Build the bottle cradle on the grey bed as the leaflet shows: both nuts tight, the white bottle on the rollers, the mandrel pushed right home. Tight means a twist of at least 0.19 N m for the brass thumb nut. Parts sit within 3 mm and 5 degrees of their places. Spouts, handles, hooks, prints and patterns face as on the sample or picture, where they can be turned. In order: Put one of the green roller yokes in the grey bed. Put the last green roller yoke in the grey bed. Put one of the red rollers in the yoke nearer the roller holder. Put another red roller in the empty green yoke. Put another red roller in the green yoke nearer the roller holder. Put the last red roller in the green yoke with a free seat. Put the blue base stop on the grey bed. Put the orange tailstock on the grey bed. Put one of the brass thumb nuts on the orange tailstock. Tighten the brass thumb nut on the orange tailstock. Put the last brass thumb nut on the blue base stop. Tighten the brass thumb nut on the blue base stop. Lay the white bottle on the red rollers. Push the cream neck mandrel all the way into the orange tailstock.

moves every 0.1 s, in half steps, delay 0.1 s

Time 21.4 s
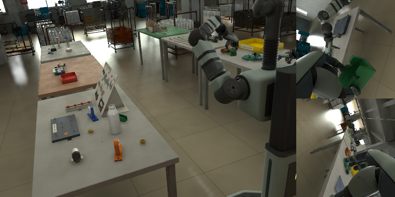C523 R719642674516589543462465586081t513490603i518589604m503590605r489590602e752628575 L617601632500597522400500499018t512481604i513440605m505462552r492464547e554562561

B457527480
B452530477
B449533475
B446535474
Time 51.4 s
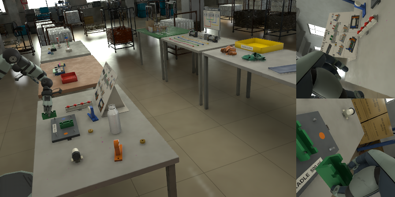C523 R326669614476597491536500407017t511519604i512560605m505537553r491536547e293572617 L264656745538589526411527538030t513490605i513432605m505464562r492466555e158598751

hold
hold
hold
hold
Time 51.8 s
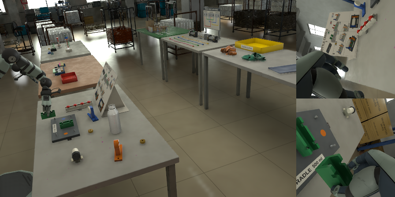C523 R324669614476597491536500407017t511519604i512560605m505537553r491536547e292572619 L262656745538589527411527538030t513490605i513432605m505464562r492466555e156598753

hold
hold
hold
hold
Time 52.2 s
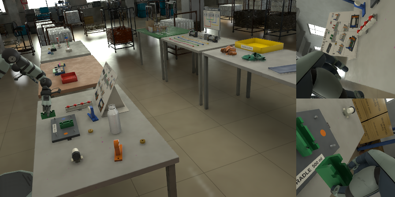C523 R324669615476597491536500407017t511519604i512560605m505537553r491536547e292572619 L262656746538589526411527538030t513490605i513432605m505464562r492466555e156598753

R508504504t502516496
R516512512
R529524524
R543534535
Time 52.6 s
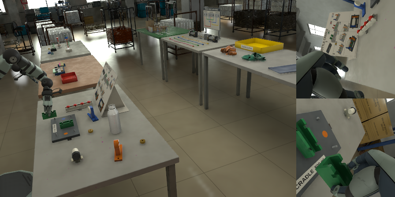C523 R326671616476597491535500406017t512519604i512560605m505537553r491536547e292574620 L262656746538589527411527538030t513490605i513432605m505464562r492466555e156598753

R551540542
R554542543
R548538537
R539530529
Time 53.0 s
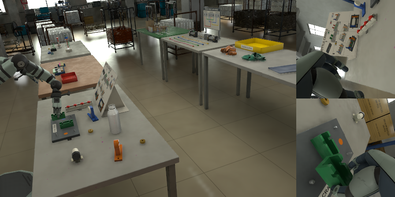C523 R337679625476597491535500406017t512519604i512560605m505537553r491536547e296586632 L262656746538589526411527538030t513490605i513432605m505464562r492466555e156598753

R525518519
R511508509
R503502503
hold
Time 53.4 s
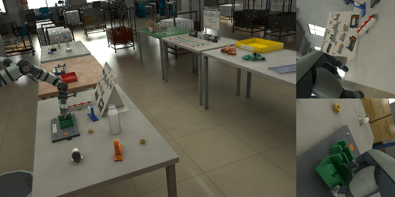C523 R343685630476597491536500407017t512519604i512560605m505537553r491536547e297595638 L262656746538589526411527538030t513490605i513432605m505464562r492466555e156598753

hold
R499498498499502498500
R497500499
R496502501501502497500
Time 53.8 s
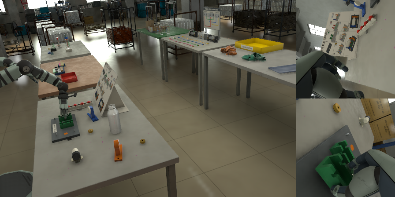C523 R344685630477597491535500406017t512519604i512560605m505537553r491536547e297596638 L262656746538589526411527538030t513490605i513432605m505464562r492466555e156598753

R496502501501502497500
R496504501501502497500
R498506501
R499508498
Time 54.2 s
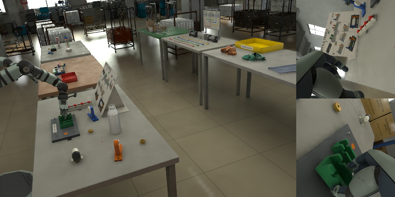C523 R343686631478597492533500406017t512519604i512560605m505537553r491536547e297596638 L262656746538589526411527538030t513490605i513432605m505464562r492466555e156598753

R499508498
R497508499
R497508499
R499508496
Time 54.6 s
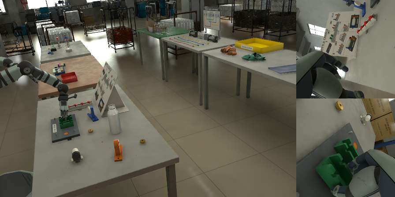C523 R343688631478597492534500406017t512519604i512560605m505537553r491536547e297597638 L262656746538589526411527538030t513490605i513432605m505464562r492466555e156598753

R499506496
R499504498
hold
R497500499
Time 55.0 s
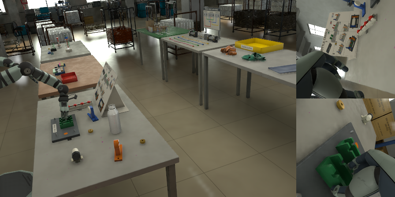C523 R343689631478597492533500406017t512519604i512560605m505537553r491536547e298599638 L262656746538589526411527538030t513490605i513432605m505464562r492466555e156598753

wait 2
Rt501508499i501492499
Rt500501500i500499500
Rt500499500i500501500
hold
Rt500499500i500501500
R499498496t500499500
R499492496t500495500i500505500
R497484499t501493500i501507500m500499504r500499504
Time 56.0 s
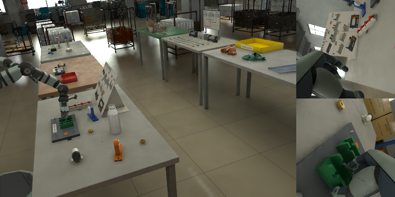C523 R343689631478597492534500406021t511516605i512562605m505537553r491536547e298598638 L262656746538589526411527538030t513490605i513432605m505464562r492466555e156598753

R497470503499498498500i501506500m500499506
R496460508499492498500t501497500m500499507r500499504
R494458519499482496500m500500505r500499504
R491464532496472495500m500500504r500499504
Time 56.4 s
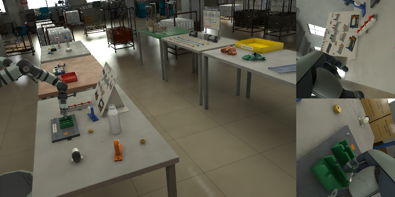C523 R343684632479597491536499407030t512510605i513568605m505536558r491535550e296594638 L262656746538589526411527538030t513490605i513432605m505464562r492466555e156598753

R488476546495460491500r500499504
R484490556496452489500
R482496561498448488500
R482498561498446488500
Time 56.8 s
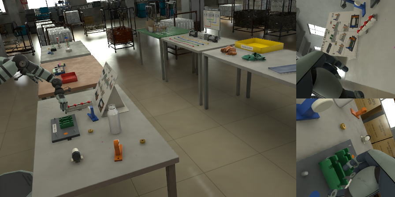C523 R341679642489598484561494421030t512510605i513569605m505536562r491534555e290587642 L262656746538589526411527538030t513490605i513432605m505464562r492466555e156598753

R482498561500444487500
R482500561502444487500
R482500561503444489500
R483500558505446488500
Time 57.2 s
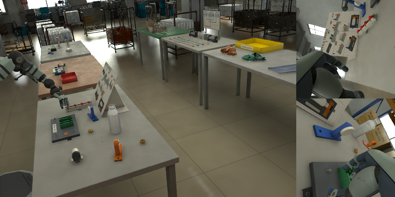C523 R337678656506598482587486453030t512510605i513569605m505536562r491534555e282582647 L262656746538589526411527538030t513490605i513432605m505464562r492466555e156598753

R483500558506446487500
R483502558506446487500
R485506557507444489500
R486510555508446491500
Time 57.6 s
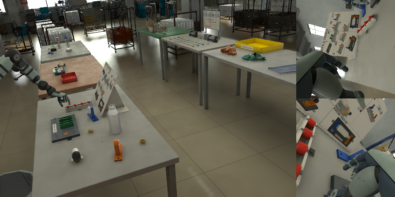C523 R334679669521597491597479492030t512510605i513569605m505536562r491534555e278579649 L262656746538589526411527538030t513490605i513432605m505464562r492466555e156598753

R488514548510452491500
R488516542508460493500
R490512528507470496500
R495506516505482496500
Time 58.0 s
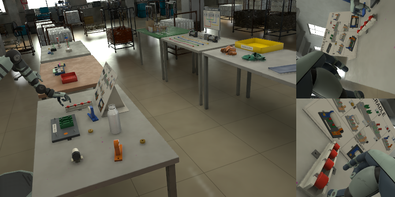C523 R331682681527596506592472526030t512510605i513569605m505536562r491534555e278580650 L262656746538589526411527538030t513490605i513432605m505464562r492466555e156598753

R498502507501492497500
hold
hold
hold
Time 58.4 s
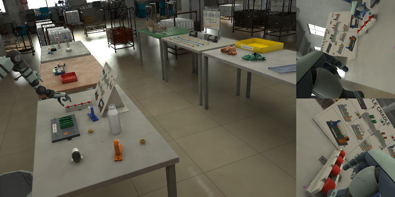C523 R331683684528595510589470534030t512510605i513569605m505536562r491534555e279581650 L262656746538589526411527538030t513490605i513432605m505464562r492466555e156598753

hold
hold
R501502497
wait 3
R501508496500498500500t500504500i500496500
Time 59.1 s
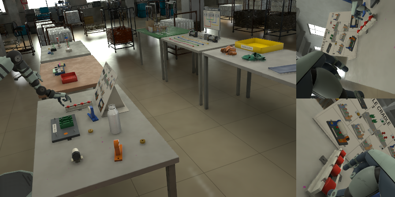C523 R331683684528595510589470534030t512510605i513569605m505536562r491534555e279581650 L262656746538589526411527538030t513490605i513432605m505464562r492466555e156598753

R501520496t500503500i500497500
R503530495502500499500t500508499i500493499m500500499r500500499
R503536497t500502500i500498500m500501500r501500500
R501528497t500503500i500497500r501500500
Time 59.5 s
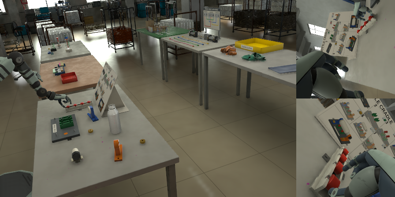C523 R331687684528595510589470534025t513513604i513565605m505536562r491534555e281585651 L262656746538589526411527538030t513490605i513432605m505464562r492466555e156598753

R501518496t500499500i500501500m500500501r500500501
hold
R499500498t500499500i500501500
hold
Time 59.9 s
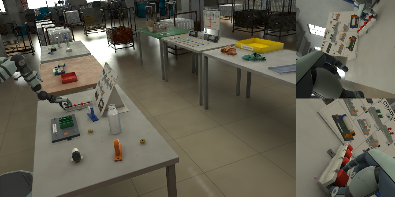C523 R332692684528595511589470534022t513515604i513564605m505537563r492534556e282589652 L262656746538589526411527538030t513490605i513432605m505464562r492466555e156598753

hold
Rt500502500i500499500
Rt500505500i500496500
Rt500508500i500492500
Rt500511500i500490500
Rt500511500i500489500
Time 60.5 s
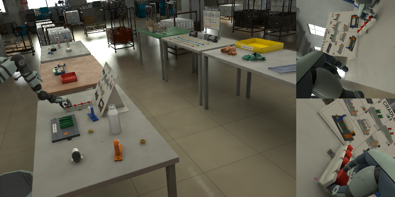C523 R332692684528595511589470534015t513520604i513559605m505536563r492534556e282589652 L262656746538589526411527538030t513490605i513432605m505464562r492466555e156598753

Rt500501500i500498500
Rt501506498i501493498m500500498r500500498
Rt501511496i502488496m500500497
Rt501513496i502487496r500500497
Rt501516496i502485496m500500497
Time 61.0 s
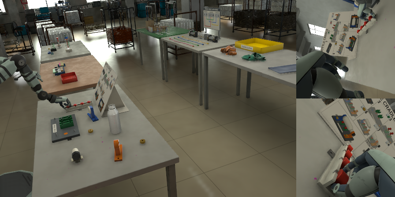C523 R332692684528595511589470534013t513521605i513557605m505536561r492534554e282589652 L262656746538589526411527538030t513490605i513432605m505464562r492466555e156598753

Ri502486496m500500497r500500498
Rr500500498
Rm500500497r500500498
R499498498
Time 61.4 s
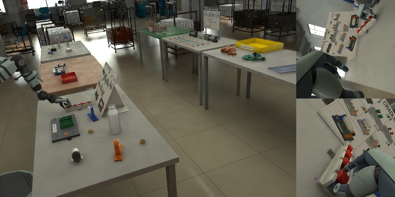C523 R332692684528595511589470534012t512522604i513557605m505537557r492534552e282589652 L262656746538589526411527538030t513490605i513432605m505464562r492466555e156598753

R499492498m500500497r500500498
R499482496
R500470494
R504460486m500501498r500501498
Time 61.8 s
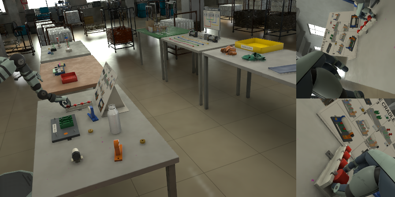C523 R332689684528595511589470534012t512522604i513557605m505537554r492534550e282587652 L262656746538589526411527538030t513490605i513432605m505464562r492466555e156598753

R509456470
R516462451
R521474430
R527486415r500501499
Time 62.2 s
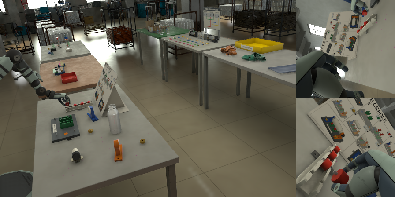C523 R334681676528595511589470534013t512522604i513557605m505538553r492535548e281579645 L262656746538589526411527538030t513490605i513432605m505464562r492466555e156598753

R531494406
R532498404
R531500406
R529500409
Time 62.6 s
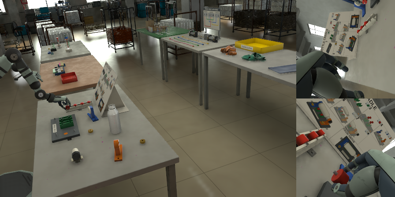C523 R341680656528595511589470534013t512522604i513557605m505538553r492536547e288575631 L262656746538589526411527538030t513490605i513432605m505464562r492466555e156598753

R525502416
R522504426
R519504441
R515504455
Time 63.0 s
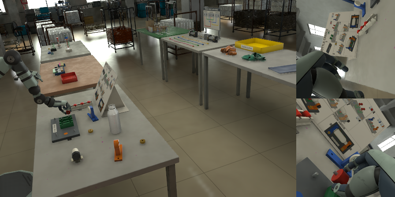C523 R347681639528595511589470534013t512522604i513557605m505538553r492536547e294575617 L262656746538589526411527538030t513490605i513432605m505464562r492466555e156598753

R509504470
R504502480
R501500489
hold
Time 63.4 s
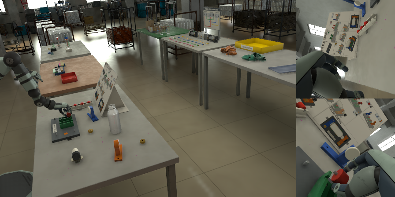C523 R349682633528595511589470534013t512522604i513557605m505538553r492536547e296576611 L262656746538589526411527538030t513490605i513432605m505464562r492466555e156598753

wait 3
R498498501
R496498501
hold
hold
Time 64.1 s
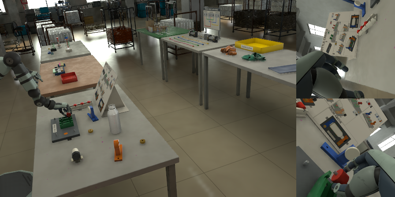C523 R349682633528595511589470534013t512522604i513557605m505538553r492536547e296576611 L262656746538589527411527538030t513490605i513432605m505464562r492466555e156598753

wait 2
R497502499
R497504499
R496506499
R496508499
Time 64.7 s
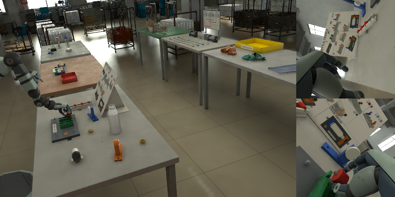C523 R349682633528595511589470534013t512522604i513557605m505538553r492536547e297576611 L262656746538589527411527538030t513490605i513432605m505464562r492466555e156598753

R497510499
R499510498
R499508498
R499508498
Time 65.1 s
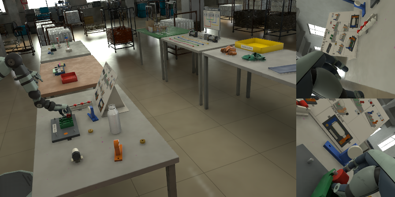C523 R348684633528595511589470534013t512522604i513557605m505538553r492536547e298578612 L262656746538589527411527538030t513490605i513432605m505464562r492466555e156598753

R499508498
R497508499
R497506499
R497504499
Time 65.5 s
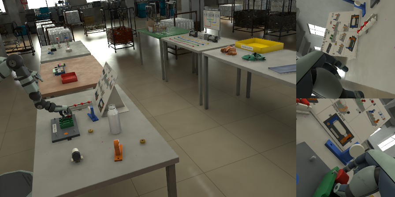C523 R349687633528595511589470534013t512522604i513557605m505538553r492536547e299580612 L262656746538589527411527538030t513490605i513432605m505464562r492466555e156598753

hold
hold
R499498498t501508498i501493498
Rt501500500i500499500
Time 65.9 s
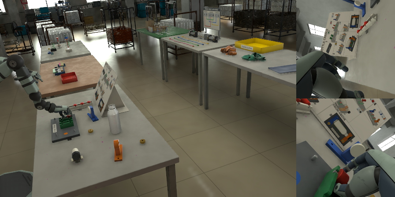C523 R348687633528595511589470534013t512522604i513557605m505538553r492536547e299581612 L262656746538589527411527538030t513490605i513432605m505464562r492466555e156598753

R499498498t500499500i500501500
Rt500499500
Ri500501500
Rt500499500
R499492498t500495500i500505500
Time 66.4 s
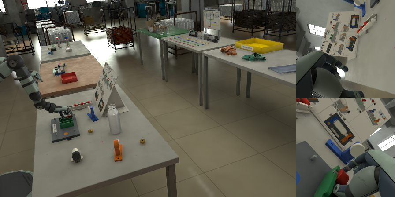C523 R348687633528595511589470534016t513520605i513559606m505538553r492536547e299580612 L262656746538589526411527538030t513490605i513432605m505464562r492466555e156598753

R497484499t500493500i500506500m500499504r500499504
R498468501t500495500i500504500m500500505
R499454504t500498500m500501506r500499504
R496450520m500500505r500499505
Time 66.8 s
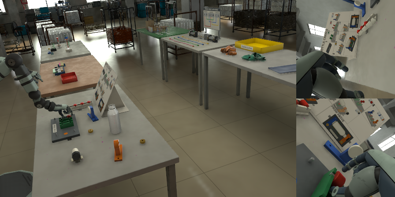C523 R349683633528595511589470534023t512515605i513564606m505537556r492535550e297577612 L262656746538589527411527538030t513490605i513432605m505464562r492466555e156598753

R493454538m500500504
R494466559498498501500m500499503r500499503
R492480578
R490490592500500500500r500500501
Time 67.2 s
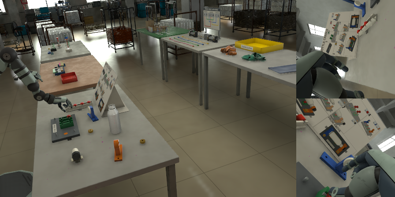C523 R348674641528595511589470535024t512514605i512564606m505537561r492534554e290570617 L262656746538589527411527538030t513490605i513432605m505464562r492466555e156598753

R490496598m500500501
R488500600
R488500599
R490500598
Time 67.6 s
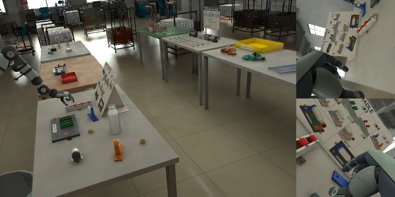C523 R346673663528596510589470535024t512514605i513564606m505537562r492534555e284571633 L262656746538589526411527538030t513490605i513432605m505464562r492466555e156598753

R490504592
R491514576
R494524559
R497532537
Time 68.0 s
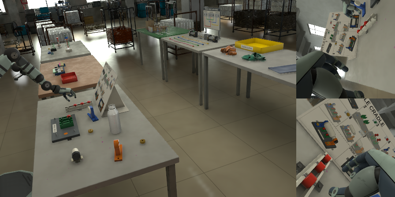C523 R343675683528596510589470535024t512514605i513564606m505537562r492534555e280577645 L262656746538589526411527538030t513490605i513432605m505464562r492466555e156598753

R497534518
R499528504
R500520500
R499510496
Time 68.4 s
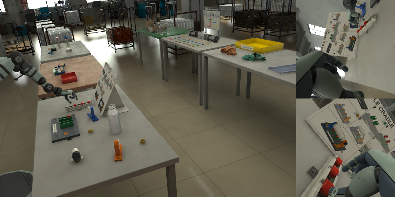C523 R343682689528596510589470535024t512514605i513564606m505537562r492534555e281584650 L262656746538589526411527538030t513490605i513432605m505464562r492466555e156598753

hold
hold
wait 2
R501498496
hold
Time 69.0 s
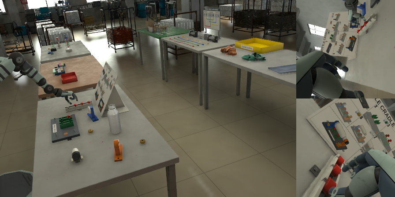C523 R343683689528595510589470535024t512514605i513564606m505537562r492534555e281585650 L262656746538589526411527538030t513490605i513432605m505464562r492466555e156598753

hold
hold
R501510497
R501520497
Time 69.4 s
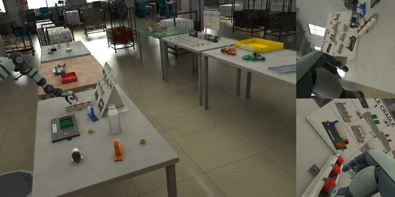C523 R343683689528595510589470535024t512514605i513564606m505537562r492534555e281585650 L262656746538589526411527538030t513490605i513432605m505464562r492466555e156598753

R503530495
R503534497499502498500
R501530497
R499518498500500500500
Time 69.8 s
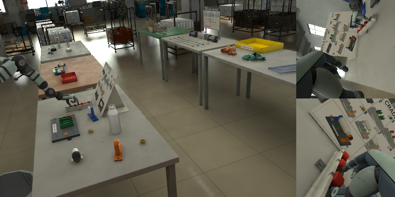C523 R344690688528595510589470534024t512514605i513564606m505537562r492534555e283590652 L262656746538589526411527538030t513490605i513432605m505464562r492466555e156598753

hold
hold
hold
R499500498t500504500i500496500
Rt500507500i500492500
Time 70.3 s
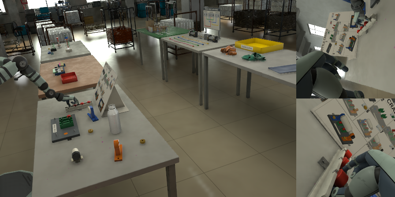C523 R344692688528595510589470534023t512514605i513564606m505537562r492534555e284592652 L262656746538589526411527538030t513490605i513432605m505464562r492466555e156598753

Rt500510500i500489500
Rt500512500i501488500
Rt500504500i500497500
Rt501505498i501493497m500500499r500500499
